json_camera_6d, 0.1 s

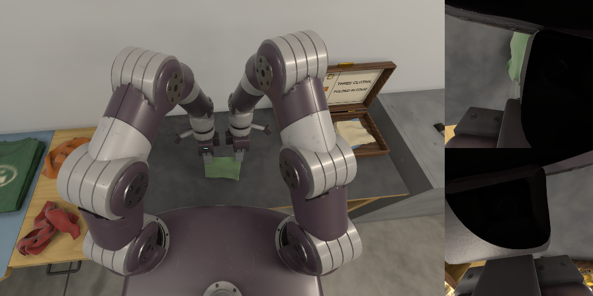R 58 31 757, 2 71 70, -9 -70 71, 3. L -51 43 761, 5 70 71, 10 70 -70, 4. Base. Head 0 60. Camera 835, 0 -50 -87
{"right": {"position": [0.058, 0.031, 0.757], "rotation": [-0.995, 0.078, -0.055, -0.094, -0.700, 0.708], "gripper": 0.003}, "left": {"position": [-0.051, 0.043, 0.761], "rotation": [0.994, -0.106, 0.032, 0.098, 0.704, -0.704], "gripper": 0.004}, "base": [0.000, 0.000, 0.000], "head": [-0.001, 1.051]}

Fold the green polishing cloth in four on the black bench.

{"right": {"position": [0.057, 0.035, 0.767], "rotation": [-0.996, 0.080, -0.050, -0.091, -0.681, 0.727], "gripper": 0.000}, "left": {"position": [-0.051, 0.046, 0.770], "rotation": [0.994, -0.105, 0.035, 0.098, 0.684, -0.723], "gripper": 0.000}, "base": [0.000, 0.000, 0.000], "head": [-0.001, 1.051]}
